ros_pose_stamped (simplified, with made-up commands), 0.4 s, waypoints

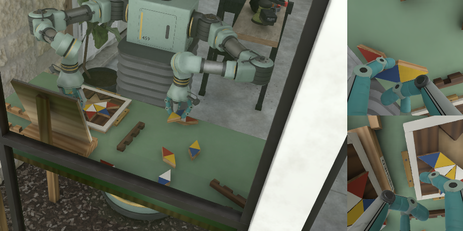R 529 -177 108, -1 1 -100, -70 72 1, 53, tips 0 28 102, 33 19 147, -33 19 146. L 376 195 70, 0 0 -100, 100 0 0, 43, tips 0 -29 102, 26 -14 147, -26 -14 147. Base. Camera 1637 435 989, -80 -16 -58, -27 95 12
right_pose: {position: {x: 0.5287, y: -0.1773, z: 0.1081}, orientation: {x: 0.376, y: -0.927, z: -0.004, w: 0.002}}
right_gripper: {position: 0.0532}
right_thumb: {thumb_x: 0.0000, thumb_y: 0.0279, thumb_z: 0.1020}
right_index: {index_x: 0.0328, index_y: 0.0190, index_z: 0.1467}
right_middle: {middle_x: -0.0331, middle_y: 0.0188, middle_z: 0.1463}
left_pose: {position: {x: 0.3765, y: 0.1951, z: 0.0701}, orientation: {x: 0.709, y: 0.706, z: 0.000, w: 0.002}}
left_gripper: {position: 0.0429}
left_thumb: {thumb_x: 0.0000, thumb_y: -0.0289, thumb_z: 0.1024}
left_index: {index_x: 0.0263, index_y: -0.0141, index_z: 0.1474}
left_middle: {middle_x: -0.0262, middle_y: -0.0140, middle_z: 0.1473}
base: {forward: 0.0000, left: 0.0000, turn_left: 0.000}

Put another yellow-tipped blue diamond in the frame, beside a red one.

right_pose: {position: {x: 0.5291, y: -0.1784, z: 0.1074}, orientation: {x: 0.375, y: -0.927, z: -0.002, w: 0.000}}
right_gripper: {position: 0.0533}
right_thumb: {thumb_x: 0.0000, thumb_y: 0.0280, thumb_z: 0.1020}
right_index: {index_x: 0.0333, index_y: 0.0184, index_z: 0.1471}
right_middle: {middle_x: -0.0327, middle_y: 0.0187, middle_z: 0.1462}
left_pose: {position: {x: 0.3617, y: 0.0119, z: 0.0706}, orientation: {x: 0.713, y: 0.701, z: -0.005, w: 0.004}}
left_gripper: {position: 0.0284}
left_thumb: {thumb_x: 0.0000, thumb_y: -0.0283, thumb_z: 0.1021}
left_index: {index_x: 0.0112, index_y: -0.0121, index_z: 0.1431}
left_middle: {middle_x: -0.0118, middle_y: -0.0129, middle_z: 0.1432}
